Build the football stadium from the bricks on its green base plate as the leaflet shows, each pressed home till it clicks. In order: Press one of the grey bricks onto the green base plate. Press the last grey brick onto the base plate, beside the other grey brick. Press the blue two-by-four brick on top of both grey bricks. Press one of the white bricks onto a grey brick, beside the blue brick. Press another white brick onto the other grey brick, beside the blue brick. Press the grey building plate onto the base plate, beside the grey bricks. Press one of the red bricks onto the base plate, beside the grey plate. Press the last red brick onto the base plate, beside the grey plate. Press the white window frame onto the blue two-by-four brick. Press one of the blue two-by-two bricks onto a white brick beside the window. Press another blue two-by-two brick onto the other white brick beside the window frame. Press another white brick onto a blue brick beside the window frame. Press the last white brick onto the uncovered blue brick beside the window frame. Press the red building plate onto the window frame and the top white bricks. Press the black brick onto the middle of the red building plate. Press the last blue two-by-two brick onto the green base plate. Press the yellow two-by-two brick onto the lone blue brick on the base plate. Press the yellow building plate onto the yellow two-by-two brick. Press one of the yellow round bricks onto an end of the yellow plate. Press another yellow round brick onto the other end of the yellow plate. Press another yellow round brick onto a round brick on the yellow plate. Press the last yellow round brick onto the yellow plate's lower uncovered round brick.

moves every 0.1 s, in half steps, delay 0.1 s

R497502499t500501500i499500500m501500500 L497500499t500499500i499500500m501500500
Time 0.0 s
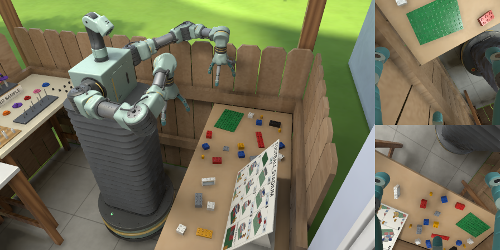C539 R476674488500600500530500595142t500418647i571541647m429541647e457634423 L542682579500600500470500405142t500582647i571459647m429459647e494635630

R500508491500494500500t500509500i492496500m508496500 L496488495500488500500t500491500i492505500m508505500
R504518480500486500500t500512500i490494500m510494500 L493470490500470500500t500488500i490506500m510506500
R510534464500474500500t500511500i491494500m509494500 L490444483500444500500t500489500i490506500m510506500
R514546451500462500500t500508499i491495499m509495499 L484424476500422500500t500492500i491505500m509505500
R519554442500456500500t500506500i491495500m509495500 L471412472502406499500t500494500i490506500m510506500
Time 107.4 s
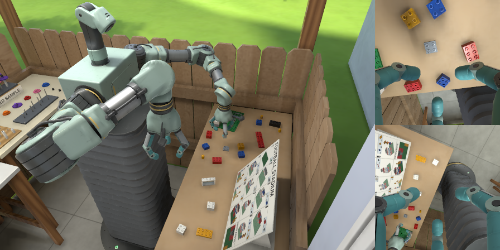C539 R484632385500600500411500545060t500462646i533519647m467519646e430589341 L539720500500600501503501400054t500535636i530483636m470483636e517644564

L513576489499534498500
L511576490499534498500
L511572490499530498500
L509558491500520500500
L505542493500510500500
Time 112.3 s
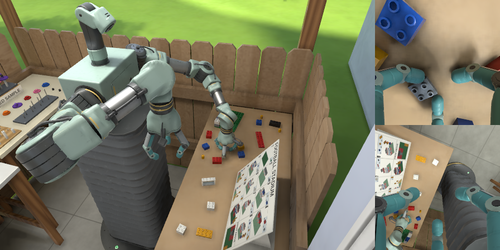C539 R484632385500600500411499545060t500462646i533519647m467519646e430589341 L543751497500600500475500403040t500529633i524487633m476486633e516661554

Lt500495500i495502500m504503500
Lt500494500i499500500m500501500
Li499500499m500500499
Lt500496500
Lt500497500
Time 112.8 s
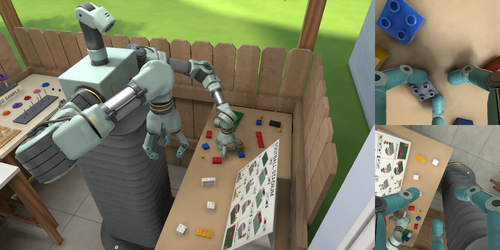C539 R484632384500600500411499545060t500462646i533519647m467519646e430589341 L543751497500600500475500403034t500524633i522488633m477488633e516661554

Lt500497500
Lt500497500
Lt500497500
Lt500497500
Lt500497500
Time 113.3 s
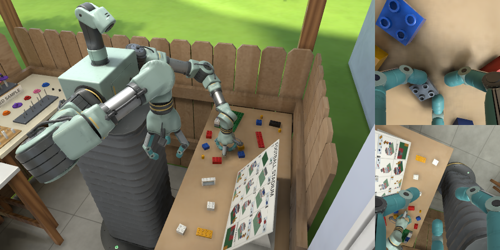C539 R484632385500600500411499545060t500462646i533519647m467519646e430589341 L543751497500600500475500403031t500519633i522488633m477488633e516661554

Lt500497500
Lt500497500
Lt500497500
Lt500497500
Lt500497500
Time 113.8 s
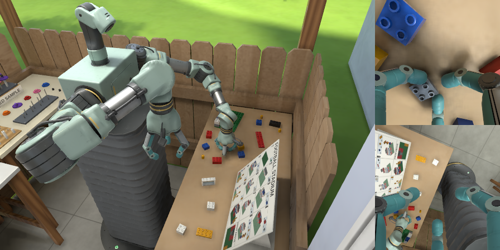C539 R484632384500600500411499545060t500462646i533519647m467519646e430589341 L543751497500600500475500403027t500514633i522488633m477488633e516661554

Lt500497500
Lt500497500
Lt500497500
Lt500497500
Lt500496500
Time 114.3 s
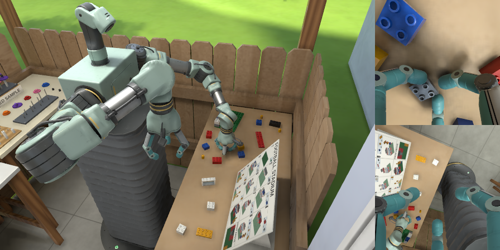C539 R484632384500600500411499545060t500462646i533519647m467519646e430589341 L543751497500600500475500403024t500510633i522488633m477488633e516661554

Lt500496500
Lt500500499i499500499m501500499
Lt500500498i496502498m504502498
Lt500499498i494503497m506502497
hold
